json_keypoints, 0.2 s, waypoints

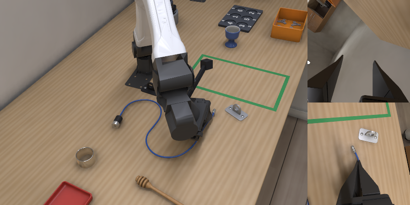R 318 -462 29, 35 37 -86, 94 -12 33, 2. L 353 297 119, 98 1 -18, -9 87 -48, 75. Camera 464 -1048 644, -34 65 -68, 91 41 -6
{"right": {"points": [276.3, -506.9, 132.6, 307.8, -460.8, 25.8, 327.9, -463.4, 32.8]}, "left": {"points": [234.6, 296.5, 140.9, 348.3, 338.6, 96.6, 357.1, 255.9, 142.4]}}

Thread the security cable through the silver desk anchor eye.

{"right": {"points": [268.9, -496.5, 125.6, 319.4, -456.2, 24.0, 336.4, -463.6, 31.5]}, "left": {"points": [234.6, 296.5, 140.9, 348.3, 338.6, 96.6, 357.1, 255.8, 142.4]}}
